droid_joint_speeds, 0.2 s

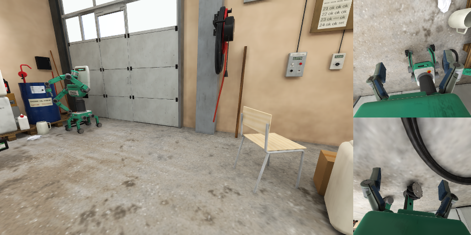R joints 39 42 26 95 -30 28 32, -30 -366 164, -15 23 -96, -83 -55 -1, 116. L joints 138 -9 29 76 -14 -64 34, 544 45 786, 0 0 -100, 0 -100 0, 116. Torso joints 26. Base. Camera 2039 3124 1068, -89 -39 -25, -40 92 0

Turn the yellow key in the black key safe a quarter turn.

[-0.09, -0.36, -0.26, -0.17, 0.12, 0.31, -0.37, 0.06, 0.00, 0.00, 0.00, 0.00, 0.00, 0.00, 0.00, 0.00, 0.000, 0.000, 0.000, 0.00]
